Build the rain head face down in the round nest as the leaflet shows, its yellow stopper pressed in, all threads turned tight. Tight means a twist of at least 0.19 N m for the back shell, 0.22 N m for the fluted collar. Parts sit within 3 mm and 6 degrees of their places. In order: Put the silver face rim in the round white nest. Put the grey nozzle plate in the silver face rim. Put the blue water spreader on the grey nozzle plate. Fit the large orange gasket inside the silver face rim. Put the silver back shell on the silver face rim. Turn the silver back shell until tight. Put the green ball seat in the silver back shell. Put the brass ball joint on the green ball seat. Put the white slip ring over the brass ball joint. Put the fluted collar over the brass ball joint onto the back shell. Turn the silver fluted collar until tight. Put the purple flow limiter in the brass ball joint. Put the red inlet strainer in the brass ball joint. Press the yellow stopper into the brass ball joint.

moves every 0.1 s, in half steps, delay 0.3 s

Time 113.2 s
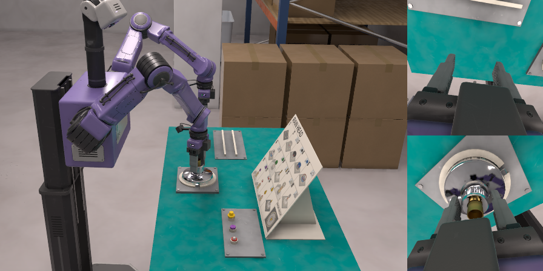C525 R501722656500600500464500407054e466610606 L507700731500600500495500400066e439609766

R500500500500348500500
R501500498500348500500
R503500500501348498500e532556448
R503500500501348498500
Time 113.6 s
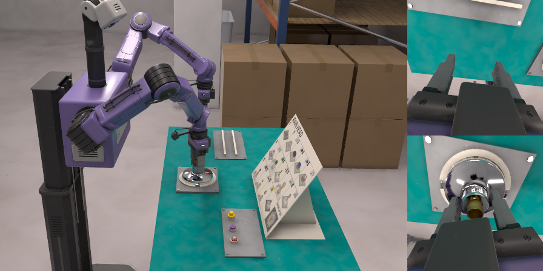C525 R500722656500600500544500410054e472616596 L507700731500600500495500400066e439609766

R500500500500348500500e527560454
R500500500500348500500
R500500500500348500500e520560465
R500500500500348500500
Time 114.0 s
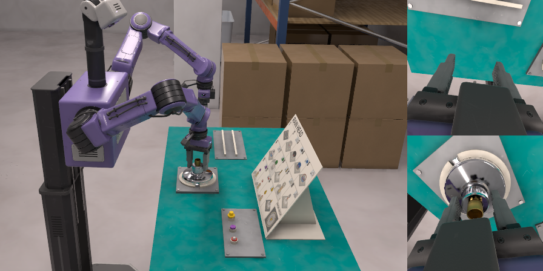C525 R501722656500600500596500472054e477625588 L507700731500600500495500400066e439609766

R500502500500348500500e515558471
R500500500500348500500
R501500498500348500500e511558475
R500500500500348500500
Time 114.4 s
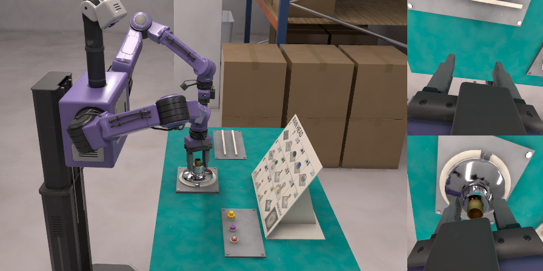C525 R501722656500600500585500553054e481634582 L507700731500600500495500400066e439609766

R501500498501348498500e507554480
R500500500501348498500e506554481
R498500499500350500500
R498500499500360500500e503550487
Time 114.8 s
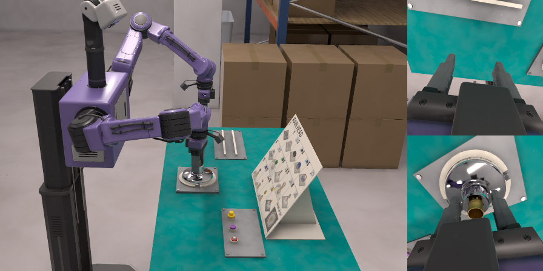C525 R501722656500600500517500598054e483643578 L507700731500600500495500400066e439610766

R500502500500376500500
R500502500500414500500
hold
hold
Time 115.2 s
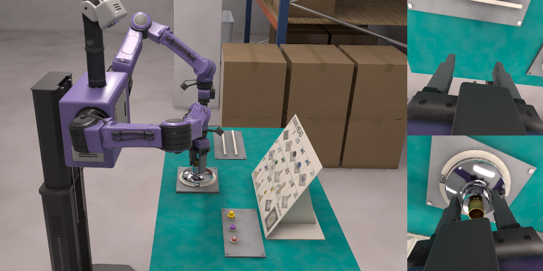C525 R501722656500600500441500581054e483651576 L507700731500600500495500400066e439609766

hold
hold
hold
R500500500500500500460
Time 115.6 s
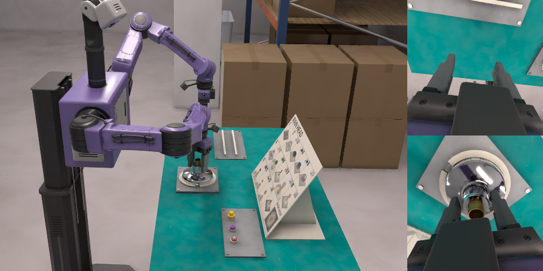C525 R501722656500600500421500561054e483654575 L507700731500600500495500400066e439609766

R500500500500500500460
R500498500500500500490
R500498500500500500490
R500500500500506500490
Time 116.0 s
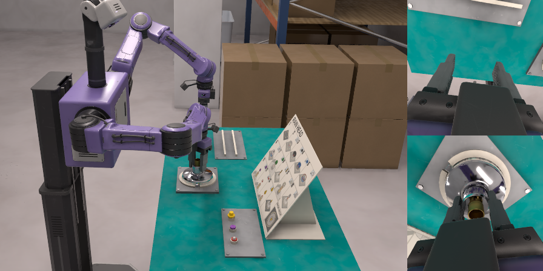C525 R501722656500600500421500561043e483654575 L507700731500600500495500400066e439609766

R500500500500534500500e500494503
R500502500500570500500
R500502500500606500500e499472507
R500502500500630500500
R500502500500644500500e496456510
R501502498500650500500
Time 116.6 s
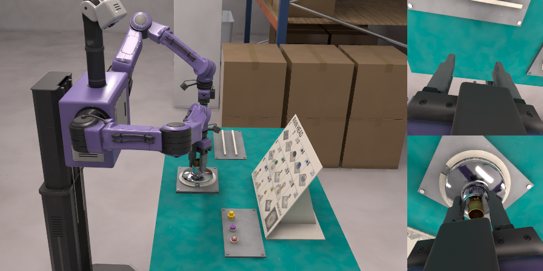C525 R501722656500600500430500572043e483653575 L507700731500600500495500400066e439609766

R501502498500652500500e494450516
R501502498500652500500
R501502498500652500500e490448521
R501502498500654500500
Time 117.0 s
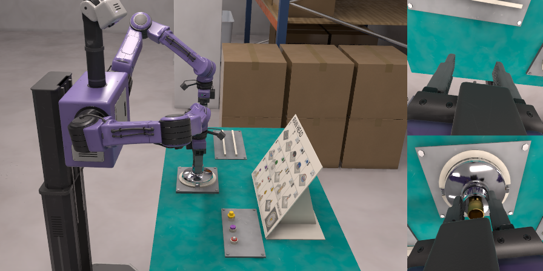C525 R501722656500600500497500600043e483646577 L507700731500600500495500400066e439609766

R501502498500654500500e488448526
R500502500500654500500
R500502500500652500500e484448531
R500502500500652500500
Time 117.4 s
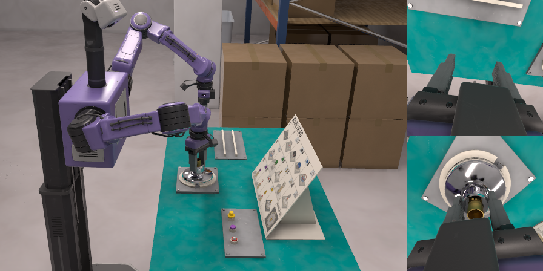C525 R501723656500600500572500569043e482637580 L507700731500600500495500400066e439609766

R498502499500652500500e477446538
R498502499500652500500
R498502499500654500500e472448547
R500502500500654500500
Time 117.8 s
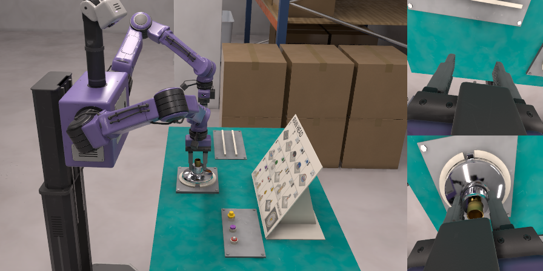C525 R501723656500600500600500492043e479629585 L507700731500600500495500400066e440609766

R500502500500654500500
R500502500500652500500e464454556
R500502500500652500500
R500502500500650500500
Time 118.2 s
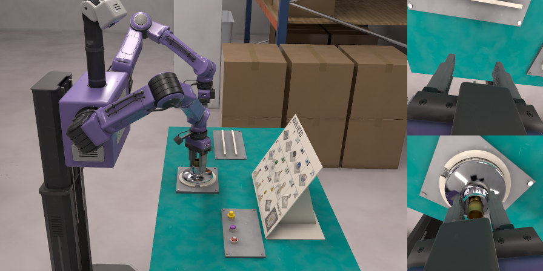C525 R501723656500600500561500421043e475620592 L507700731500600500495500400066e440609766

R500502500500640500500e461468556
R500502500500624500500
R500502500500586500500
R500502500500548500500
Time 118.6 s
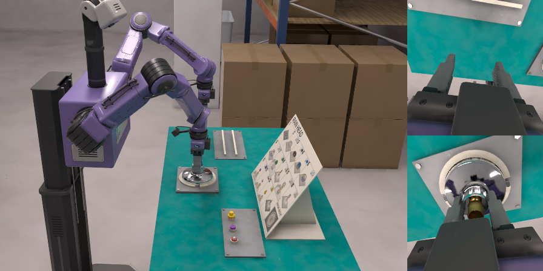C525 R501723656500600500482500402043e469612602 L507700731500600500495500400066e439609766

hold
hold
hold
hold
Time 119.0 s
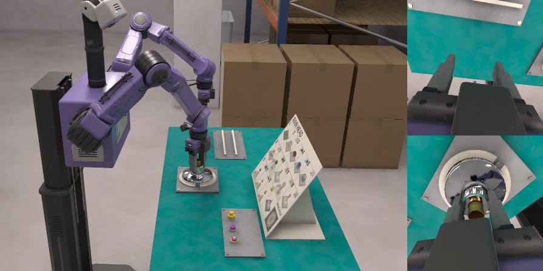C525 R501723656500600500433500426043e464609608 L507700731500600500495500400066e439609766

R500502500500498500511
hold
hold
hold
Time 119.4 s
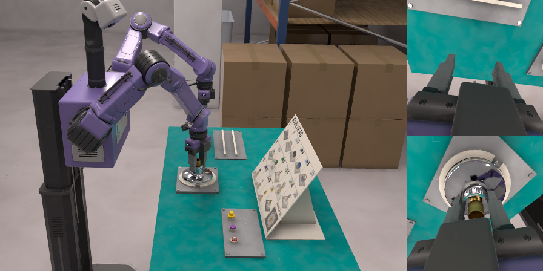C525 R501723656500600500431500428043e464609609 L507700731500600500495500400066e439609766

R499498502500494500500
R499498502500464500500
R500496500500430500500e522514466
R500498500500392500500
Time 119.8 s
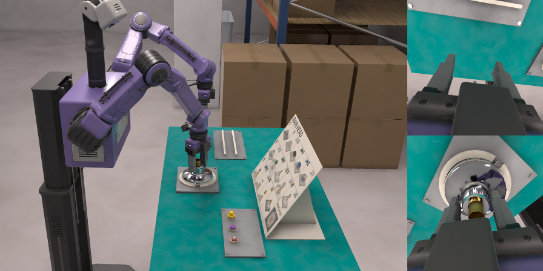C525 R501723656500600500431500428054e464609609 L507700731500600500495500400066e439609766

R500498500500370500500
R501500498500356500500e543538439
R501500498500352500500
R501500498500348500500
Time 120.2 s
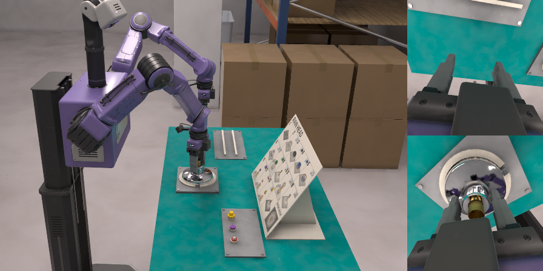C525 R501723656500600500464500407054e467611605 L507700731500600500495500400066e439610766

R501500498500348500500e537552442
R500500500500348500500
R500500500500348500500e532558448
R500500500500348500500
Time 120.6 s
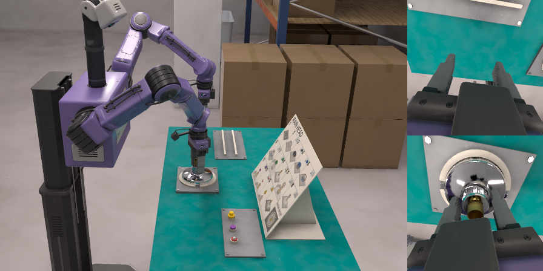C525 R501723656500600500544500410054e473617596 L507700731500600500495500400066e439609766

R501500498500348500500e524560457
R501500498500348500500
R501500498500348500500e519560466
R500500500500348500500
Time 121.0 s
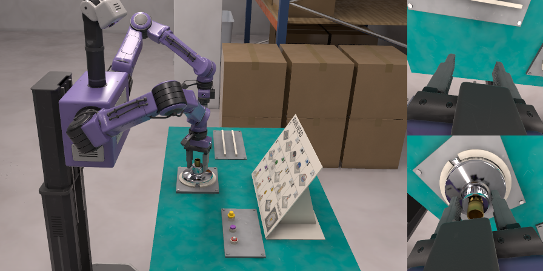C525 R501723656500600500596500472054e478626587 L507700731500600500495500400066e439609766

R500500500500348500500e515558471
R500500500500348500500
R500500500501348498500e511558478
R500500500501348498500
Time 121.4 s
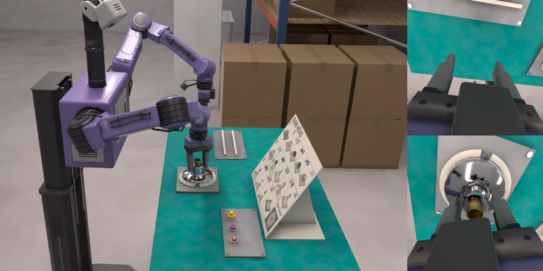C525 R501722656500600500585500553054e481635582 L507700731500600500495500400066e439610766

R500500500500348500500e507556482
R500500500500348500500
R500500500500350500500e505556488
R500500500500360500500
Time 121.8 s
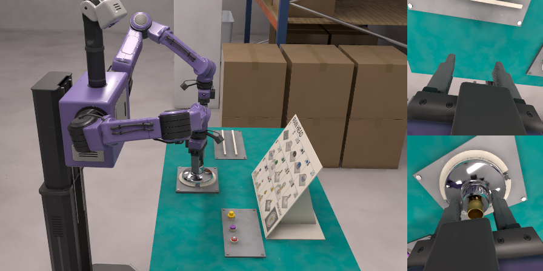C525 R501722656500600500517500598054e483643578 L507700731500600500495500400066e439609766

R500500500500376500500
R500500500500414500500
hold
hold
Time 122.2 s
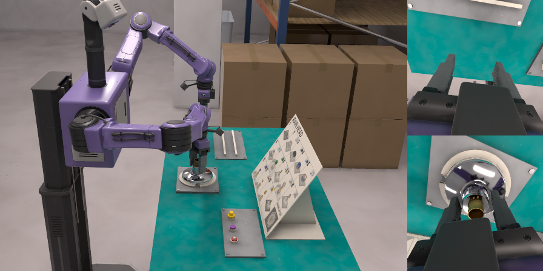C525 R501722656500600500441500581054e483652576 L507700731500600500495500400066e439609766

R500500500500494500500
hold
hold
R500500500500500500460
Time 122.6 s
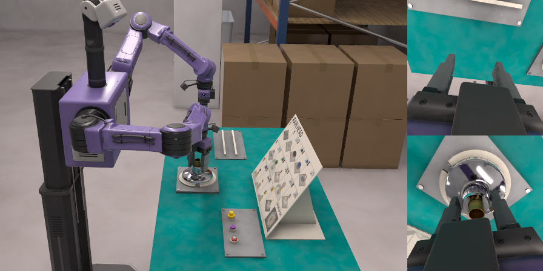C525 R501722656500600500421500561054e484654575 L507700731500600500495500400066e439609766

R500500500500500500460
R500500500500500500460
R500500500500500500490
R500500500500506500490
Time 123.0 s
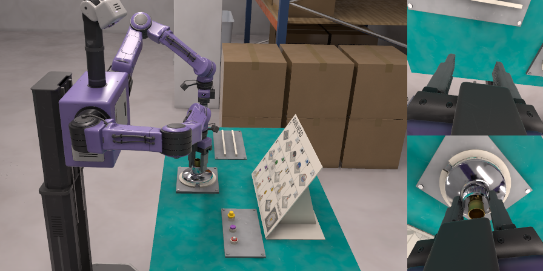C525 R501722656500600500420500560043e484655575 L507700731500600500495500400066e439609766

R500502500500536500490e500496503
R500504500500570500500
R500504500500606500500e499474504
R500504500500630500500
R498504499500646500500e496456510
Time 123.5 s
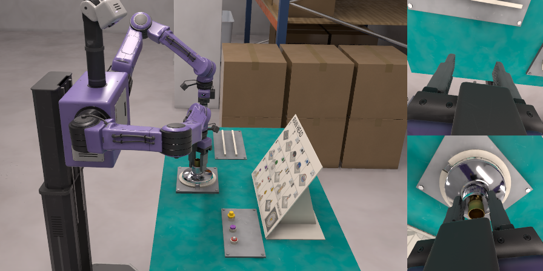C525 R501722656500600500423500564043e484654575 L507700731500600500495500400066e439609766

R500504500500652500500
R500504500500654500500e494452513
R500504500500654500500
R499504502500654500500e491450519
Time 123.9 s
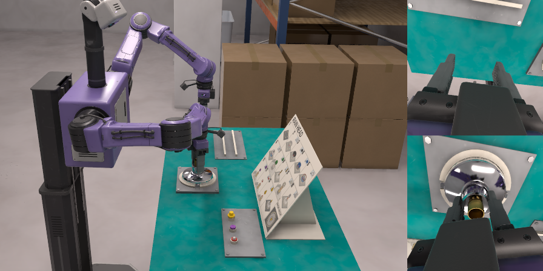C525 R501723656500600500476500597043e483649576 L507700731500600500495500400066e439609766

R499504502500654500500
R499504502500654500500e487448524
R500504500500654500500
R500504500500654500500e484446531
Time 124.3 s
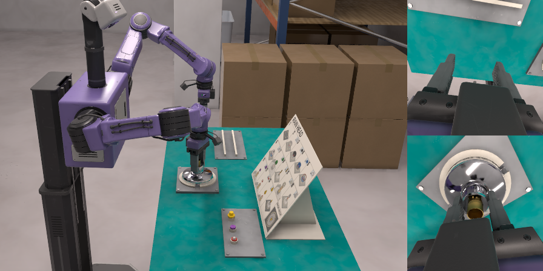C525 R501723656500600500556500583043e482640579 L507700731500600500495500400066e439609766

R500504500500654500500
R500504500500654500500e480446538
R500504500500654500500
R500504500500654500500e473448546
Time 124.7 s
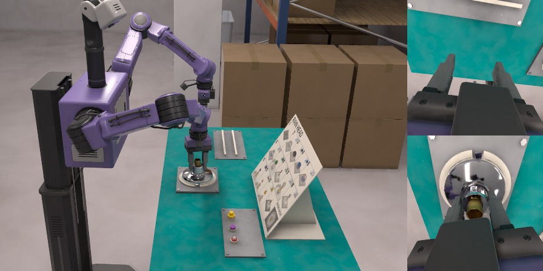C525 R501723656500600500599500514043e480632583 L507700731500600500495500400066e439610766

R500504500500654500500
R500504500499654502500
R501504498499654502500e466452558
R501504498500654500500
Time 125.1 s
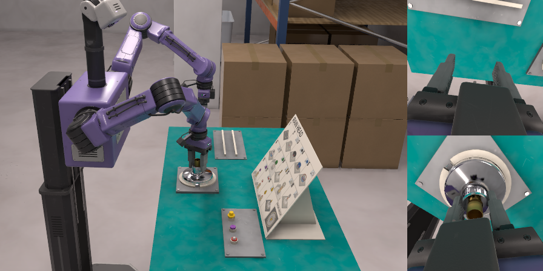C525 R501723656500600500576500435043e476623590 L507700731500600500495500400066e440609766

R501504498500652500500e463462558
R501504498500642500500
R501504498500624500500
R501504498500586500500
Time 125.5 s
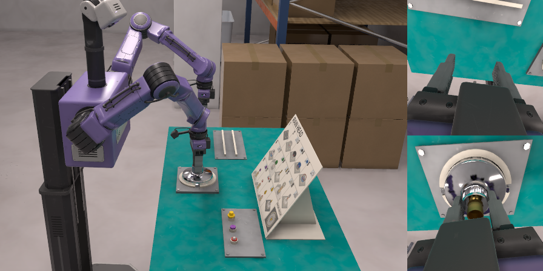C525 R501723656500600500503500400043e471615598 L507700731500600500495500400066e439609766

R501504498500548500500
hold
hold
hold
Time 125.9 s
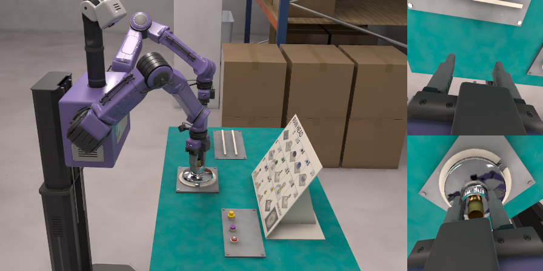C525 R501723656500600500438500422043e466610607 L507700731500600500495500400066e439609766

hold
R501504498500500500511
hold
hold
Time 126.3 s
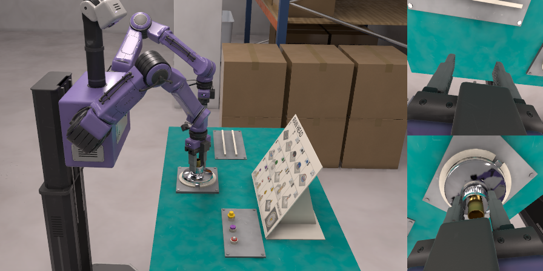C525 R501723656500600500431500427043e465609608 L507700731500600500495500400066e439609766

R500500500
R497498500500494500500
R497496500500466500500
R498496499500430500500e520514467
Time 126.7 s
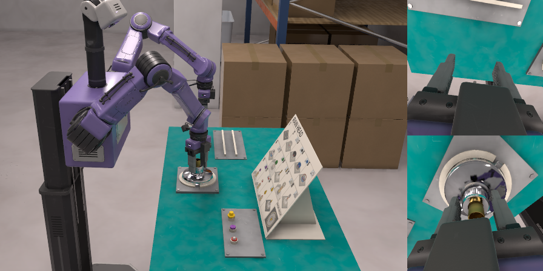C525 R501723656500600500431500428054e465610608 L507700731500600500495500400066e439609766

R500498500500394500500
R501500498500370500500e540534442
R501500498500356500500
R501500498500350500500e540546439
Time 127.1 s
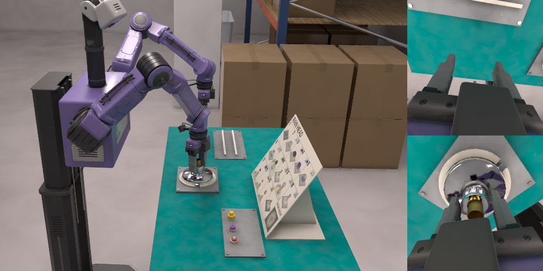C525 R501723656500600500449500414054e466610606 L507700731500600500495500400066e439609766

R500500500500348500500
R502500501501348498500e536554447
R502500501501348498500
R501500498500348500500e531558450
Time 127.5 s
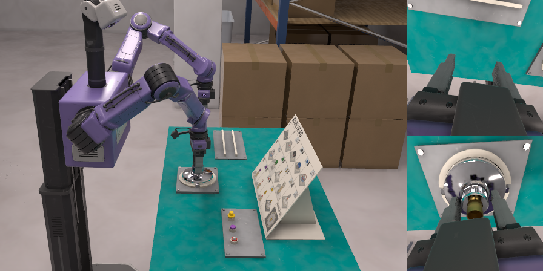C525 R501723656499600500524500403054e472616597 L507700731500600500495500400066e439609766

R501500498500348500500
R501500498500348500500e524560460
R500500500500348500500
R500500500501348498500e518556468
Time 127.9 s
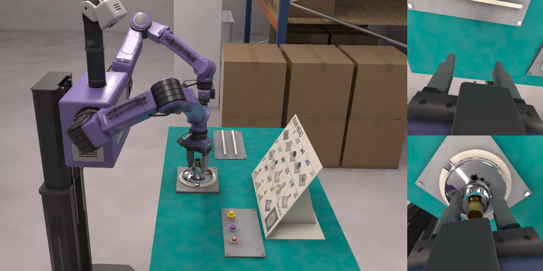C525 R501723656500600500588500453054e477624588 L507700731500600500495500400066e439609766

R500500500501348498500e516560469
R500500500501348498500
R500500500500348500500e511554475
R500500500500348500500
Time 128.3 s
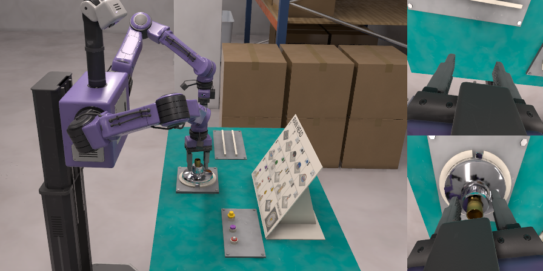C525 R501723656500600500594500534054e480633583 L507700731500600500495500400066e439609766

R500500500498348499500e509554484
R500500500500348500500
R500500500500348500500e506556487
R501500498500350500500
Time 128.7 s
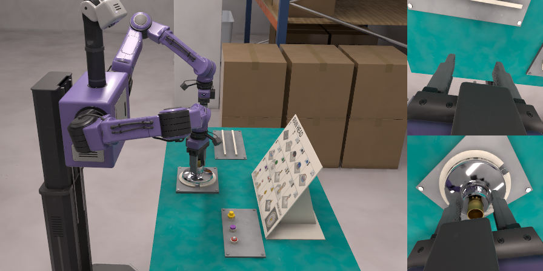C525 R501723656500600500538500593054e482642578 L507700731500600500495500400066e439609766

R501500498501360498500e502550489
R500500500501376498500
R500500500500414500500
R500500500500452500500
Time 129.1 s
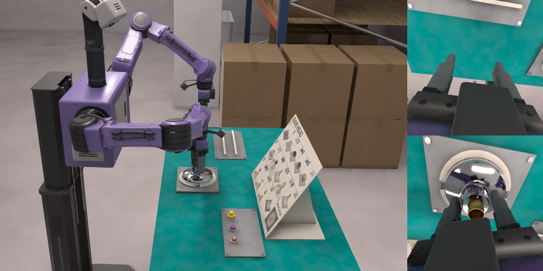C525 R501723656500600500457500590054e483650576 L507700731500600500495500400066e440609766

hold
hold
hold
hold
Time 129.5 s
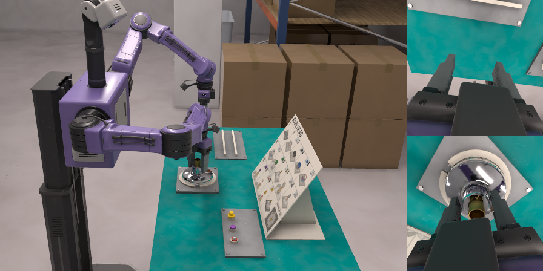C525 R501723656500600500421500562054e484655575 L507700731500600500495500400066e439610766

R498500499500500500460
R500500500500500500460
R500500500500500500460
R500500500500500500490
R500500500500506500490
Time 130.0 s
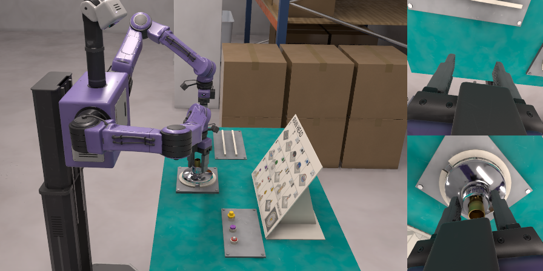C525 R501723656500600500420500560046e483656575 L507700731500600500495500400066e439610766

R500500500500536500490e500496500
R500502500500570500500
R500502500500606500500
R500502500500630500500e498458506
R500502500500644500500
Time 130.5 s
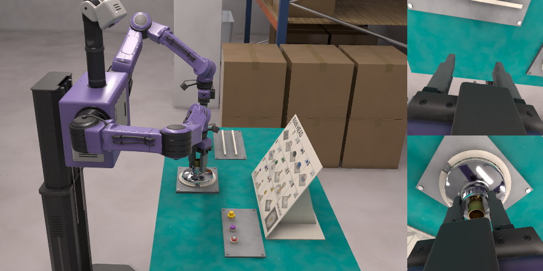C525 R501723656500600500423500564043e483655575 L507700731500600500495500400066e439609766

R500502500500650500500e497456513
R500502500500652500500
R500502500500654500500e492448515
R500502500500654500500
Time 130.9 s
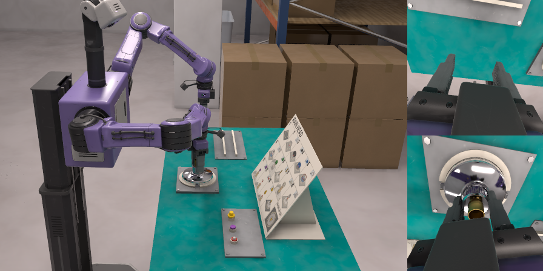C525 R501723656500600500476500597043e483649576 L507700731500600500495500400066e439609766

R500502500500652500500e490448521
R500502500500652500500
R498502499500652500500e486448525
R498502499500654500500
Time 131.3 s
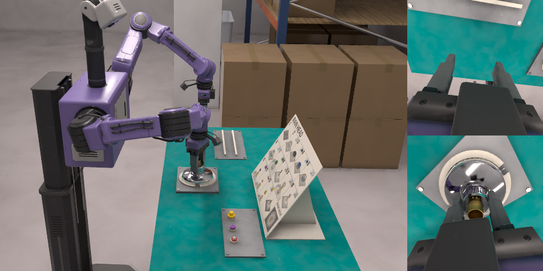C525 R501723656500600500557500582043e482641579 L507700731500600500495500400066e440609766

R498502499500654500500e482448532
R500502500500652500500
R500502500500652500500e479448540
R498502499500652500500
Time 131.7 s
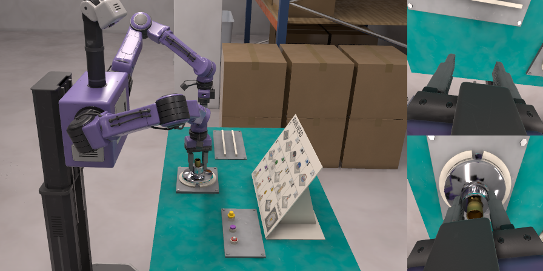C525 R501723656500600500599500513043e480632583 L507700731500600500495500400066e439609766

R498502499500654500500e472448547
R498502499500654500500
R500502500500652500500
R500502500500652500500e463456558
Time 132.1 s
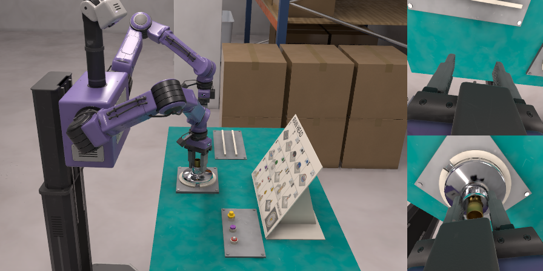C525 R501723656500600500576500435043e477624589 L507700731500600500495500400066e440609766

R500502500500650500500
R500502500500642500500
R500502500500626500500
R501502498500588500500
